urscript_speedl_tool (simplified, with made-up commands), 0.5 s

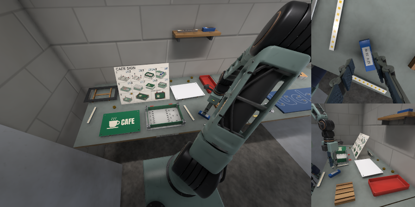R 367 608 439, -1 100 0, 64 1 76, 44. Base. Head -8 50. Camera 690, 0 77 64, 100 0 0

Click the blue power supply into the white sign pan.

speedl(in_tool([-0.008, 0.013, 0.020, 0.01, -0.01, 0.06]), a=5)
rq_move(174)
set_base([0.000, 0.000, 0.000])
set_head([0.00, 0.00])
